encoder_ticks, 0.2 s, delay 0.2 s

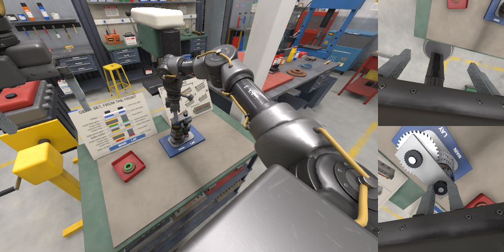R joints 102 24 -120 59 -73 22 63, 652 -330 235, 0 0 -100, -88 47 0, 24. L joints 160 -2 -138 96 -30 65 -167, 454 56 555, 0 0 -100, 0 -100 0, 110. Torso joints 923. Base. Head -35 43. Camera 118 -48 725, 60 -42 -68, -57 -82 0
3203,2322,682,2714,1213,2299,2766,24,3866,2031,480,3142,1707,2783,150,110,923,0,0,2048,1650,2537

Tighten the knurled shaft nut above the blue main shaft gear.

3198,2323,694,2709,1203,2291,3419,0,3866,2031,480,3141,1707,2783,150,110,923,0,0,2048,1650,2536
